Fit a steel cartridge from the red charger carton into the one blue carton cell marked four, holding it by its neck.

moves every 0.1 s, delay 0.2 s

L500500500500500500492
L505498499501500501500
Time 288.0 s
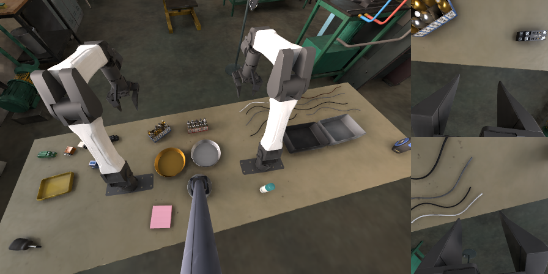C561 R550631382500600497401499485075 L404632360501600499401501485075

L514496497503499501491
L527493494505498502500
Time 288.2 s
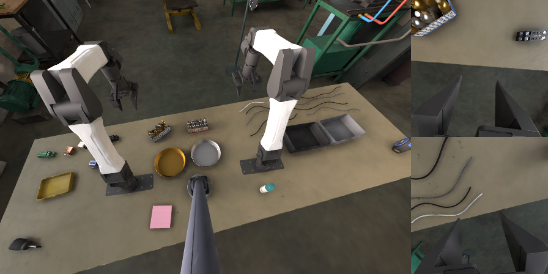C561 R550631382500600497401499485075 L404632360501600499401501485067

L541490493507497502492
L549489493509497503500
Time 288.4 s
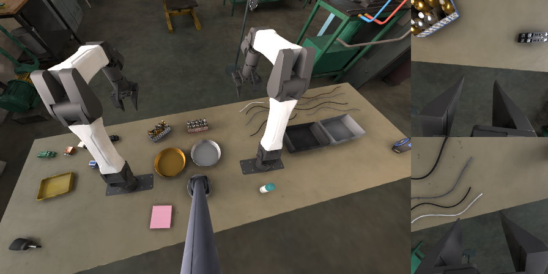C561 R550631382500600497401499485075 L407632360501600500401501484058

L552490492510497503492
L553492491510496503500
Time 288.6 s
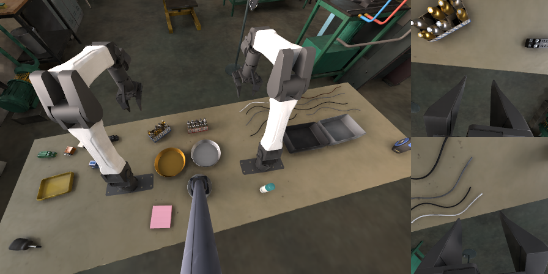C561 R550631382500600497401499485075 L415630358500600504402500482050

L553493490509496502491
L554495491509496502500
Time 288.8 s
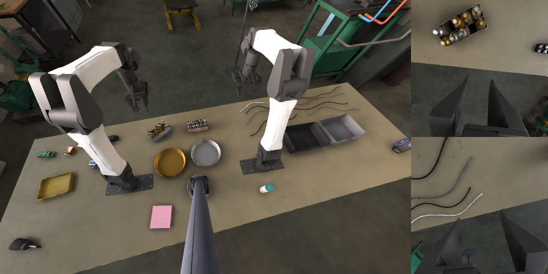C561 R550631382500600497401499485075 L426629357498599510402500481042

L555497492509497502492
L557501493510497502500
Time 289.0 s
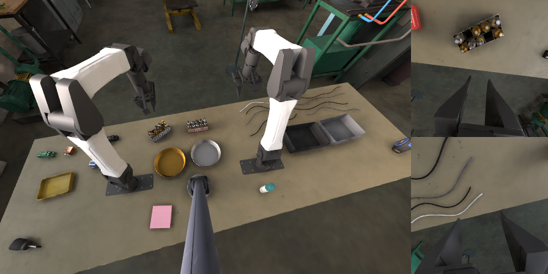C561 R550631382500600497401499485075 L436628355496599515402500478033

L557503494510496502491
L557504493509496502500
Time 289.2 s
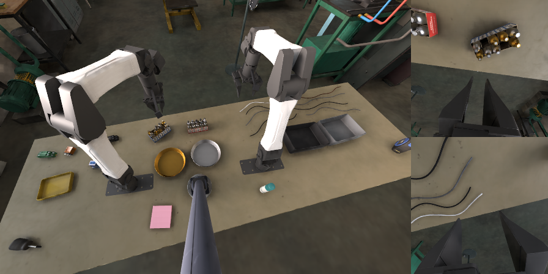C561 R550631382500600497401499485075 L447628354495598520403499476025

L553507492508497502500
L544507494507498502500
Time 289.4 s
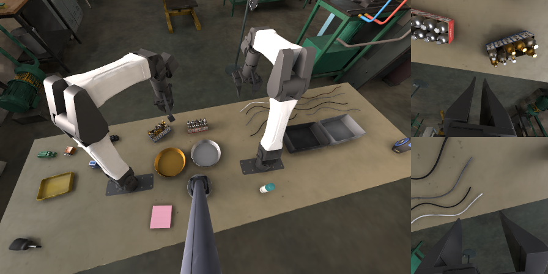C561 R550631382500600497401499485075 L458629352493596526404500473016

L534506497506498501500
L523504500
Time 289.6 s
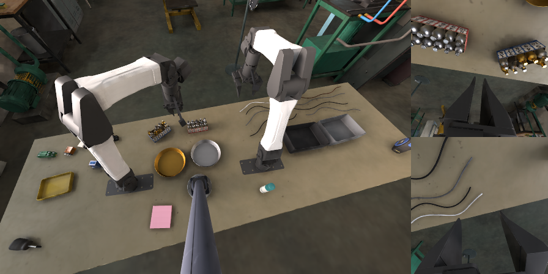C561 R550631382500600497401499485075 L467630350491595530404500472016

hold
hold
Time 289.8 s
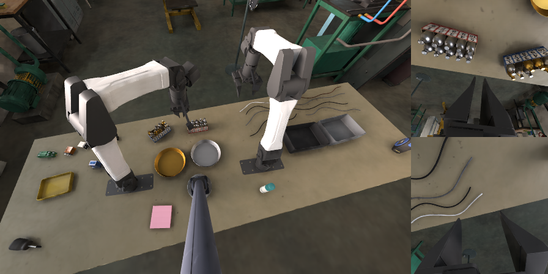C561 R550631382500600497401499485075 L472631349490594532404500471016

L504500504
hold
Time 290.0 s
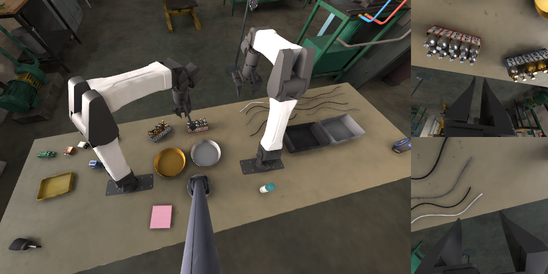C561 R550631382500600497401499485075 L474631349490594532404500471016

L506506502501499500500
L511514497499499498500
L513520496499498497500
L512522496499498497500
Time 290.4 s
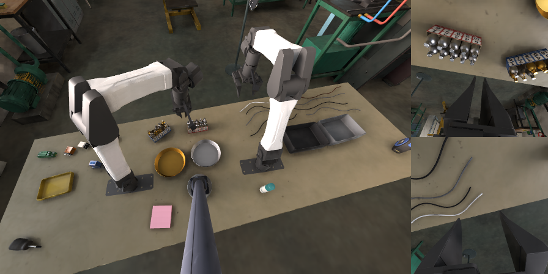C561 R550631382500600497401499485075 L474631349491594532404501470016

L509521497
L506520498499499499500
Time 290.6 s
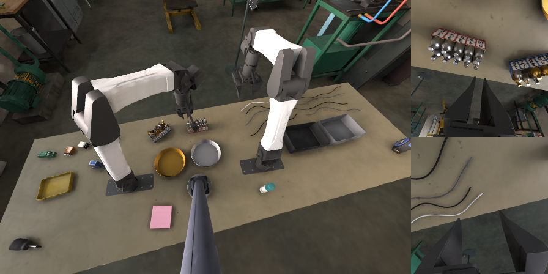C561 R550631382500600497401499485075 L477634348493594532405503470016

L503518498
L502515498
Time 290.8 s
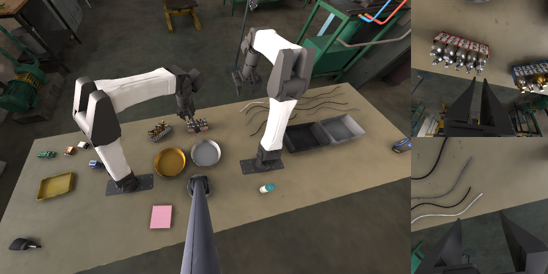C561 R550631382500600497401499485075 L478637348494594533405505469016

L502511497
hold
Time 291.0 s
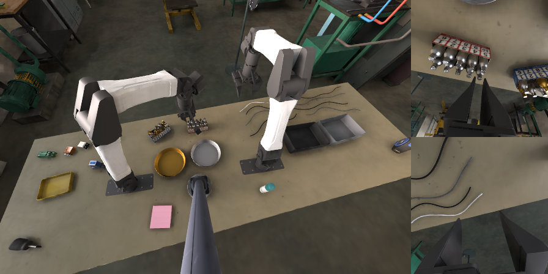C561 R550631382500600497401499485075 L479639348494594533405505468016

hold
hold
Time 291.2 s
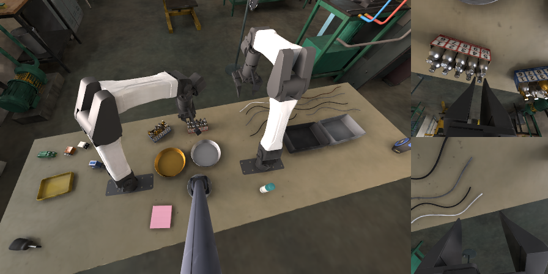C561 R550631382500600497401499485075 L479640348494594533405505468016

L502506498499500500484
hold
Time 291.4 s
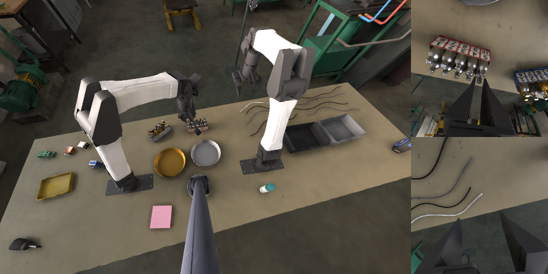C561 R550631382500600497401499485075 L479641348494594533405505468016

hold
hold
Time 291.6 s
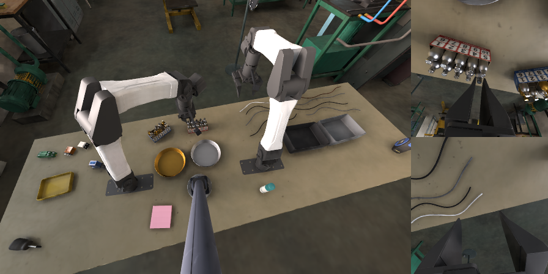C561 R550631382500600497401499485075 L479641348494594533405505468008

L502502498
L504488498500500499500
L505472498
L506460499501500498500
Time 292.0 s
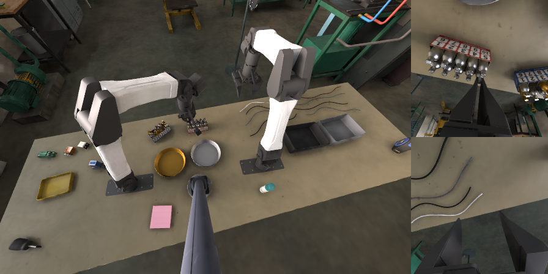C561 R550631382500600497401499485075 L479641348494594533405505468007

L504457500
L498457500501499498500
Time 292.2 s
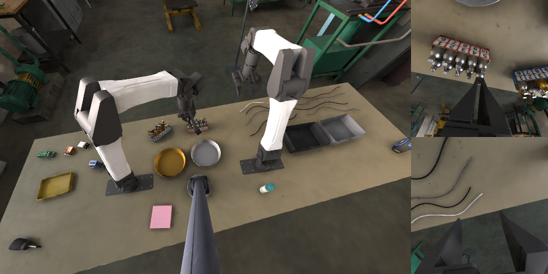C561 R550631382500600497401499485075 L479637348493594532405504468008

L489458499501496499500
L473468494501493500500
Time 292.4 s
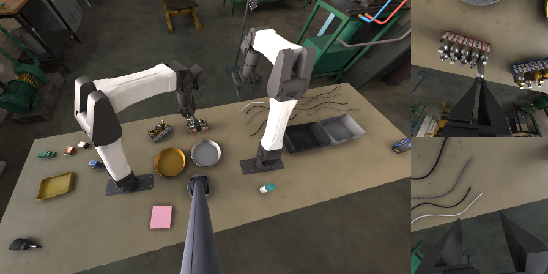C561 R550631382500600497401499485075 L479631348494594533405505468009

L456480490501489501500
L446489489502486500500
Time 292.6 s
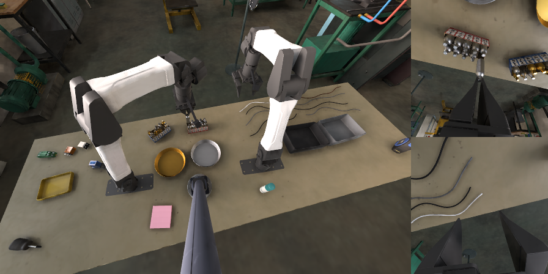C561 R550631382500600497401499485075 L478624348493594532406504467007

L444494489502486499500
L446498489502487498500
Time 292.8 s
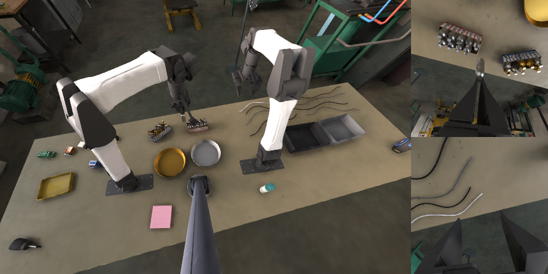C561 R550631382500600497401499485075 L471620346491594532408504461007

L448500488501487498500
L450502488500488499500
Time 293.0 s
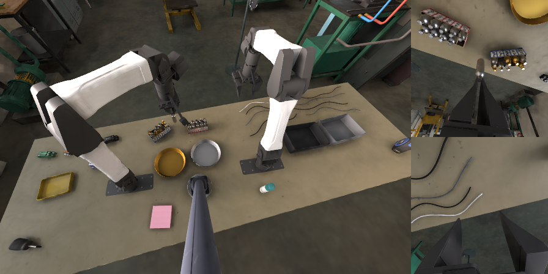C561 R550631382500600497401499485075 L461619344488594531412505453007

L454505490501489499500
L467508494501492499500
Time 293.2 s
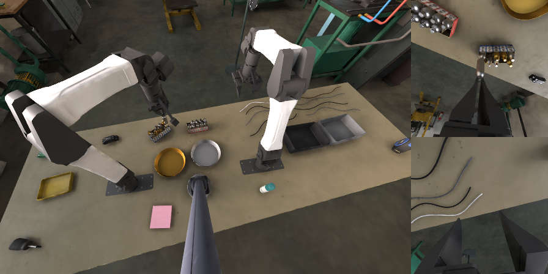C561 R550631382500600497401499485075 L451619342486594531416505446007

L479510496501494499500
L490507499
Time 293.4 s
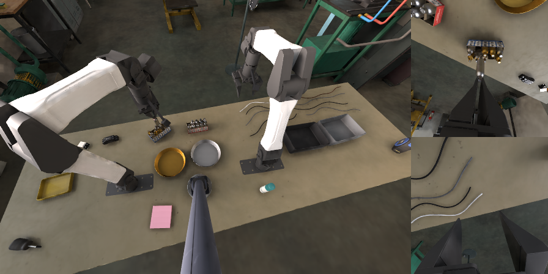C561 R550631382500600497401499485075 L441620340484594529421505439007

hold
hold
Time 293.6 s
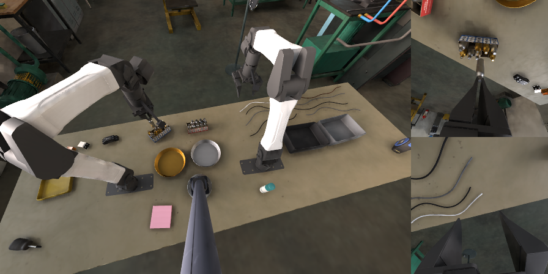C561 R550631382500600497401499485075 L437622339482594529423505436007

L499500500
L497505500501500498500
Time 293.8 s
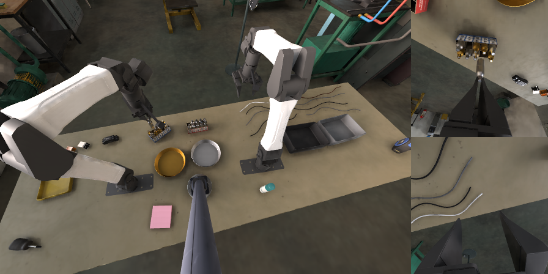C561 R550631382500600497401499485075 L436623339482594528424505435007

L495511500
L496515500
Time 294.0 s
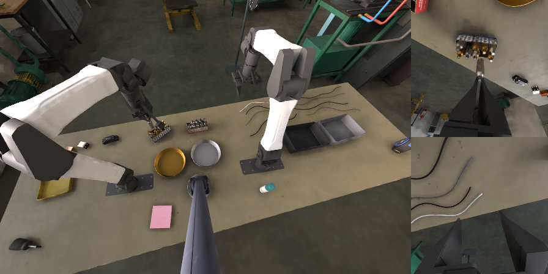C561 R550631382500600497401499485075 L436623339482594528424505435007

L498517500
L499518500500500499500
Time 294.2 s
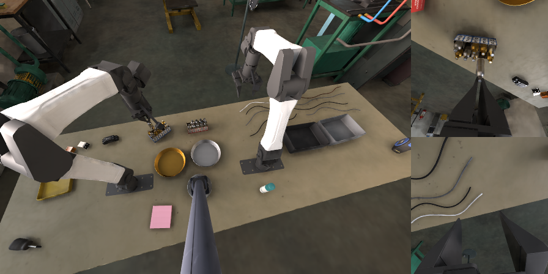C561 R550631382500600497401499485075 L435626339483594528424506435007

L499520499
L500522499499500499500
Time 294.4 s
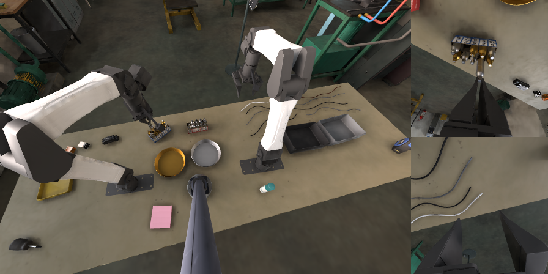C561 R550631382500600497401499485075 L434629339483594528424506435007

L500523499498500500500
L499521500
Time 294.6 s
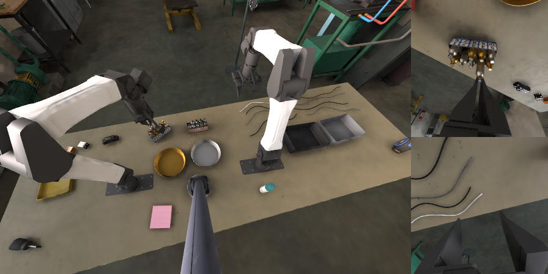C561 R550631382500600497401499485075 L434633339483594528424506435007

L499518500
L500515499
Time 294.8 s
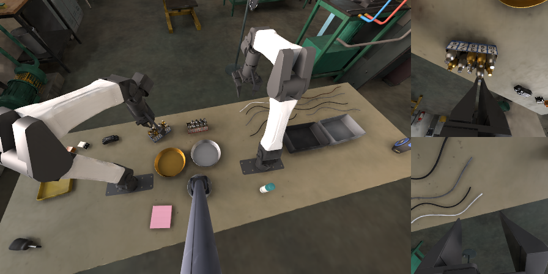C561 R550631382500600497401499485075 L434636339483595527424505435007

L500512500
hold
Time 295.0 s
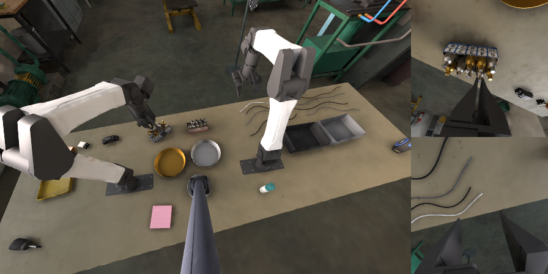C561 R550631382500600497401499485075 L434639339483595527424505435007

L500507500
hold
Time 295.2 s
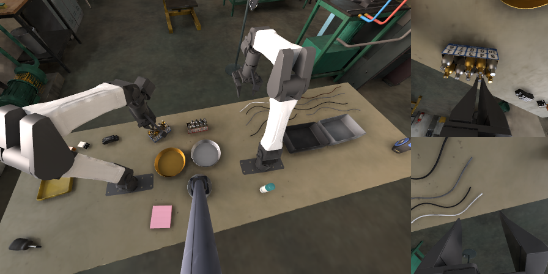C561 R550631382500600497401499485075 L434640339483595527424505435007

hold
L500507500499500500510
L500507500499500500508
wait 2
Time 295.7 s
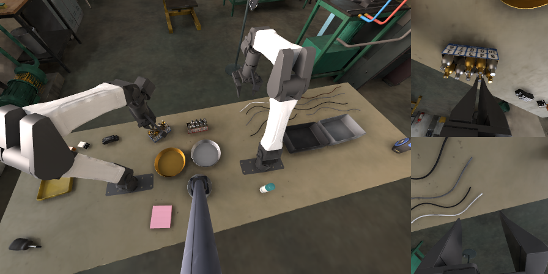C561 R550631382500600497401499485075 L434640339483595527424505435016

L500497500500500499500
L500482501501500499500
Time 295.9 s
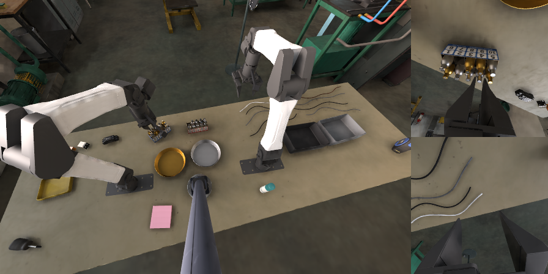C561 R550631382500600497401499485075 L434640339483595527424505435015

L501468501502500499500
L504458502504500499500
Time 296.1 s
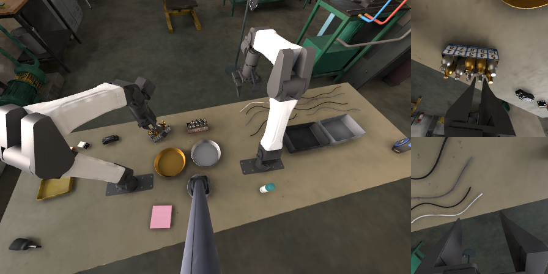C561 R550631382500600497401499485075 L434640339483595527424505435015

L507457499504500499540
L509459492503500500540
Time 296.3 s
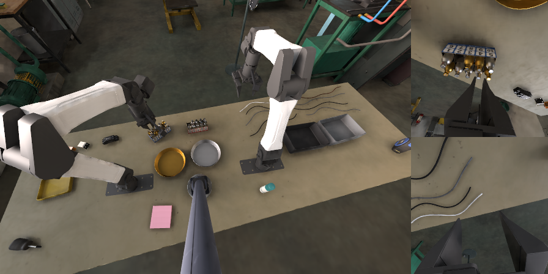C561 R550631382500600497401499485075 L434636338482595526424504435015

L510465489501500501540
L509472489501500501525
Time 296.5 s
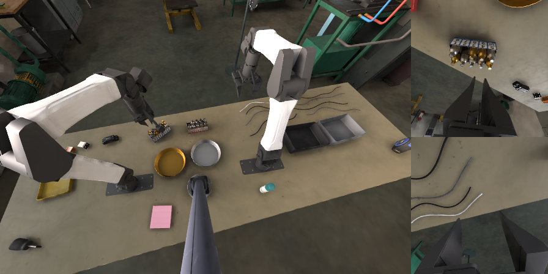C561 R550631382500600497401499485075 L435629338483595528424506435028

L506481492
hold
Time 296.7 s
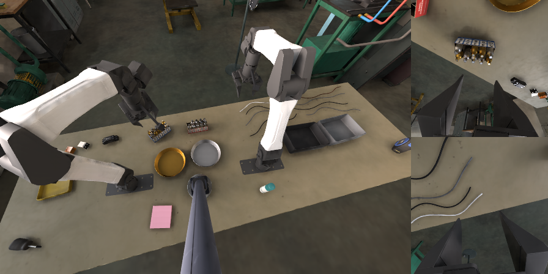C561 R550631382500600497401499485075 L437622336483594528424506435068

hold
hold
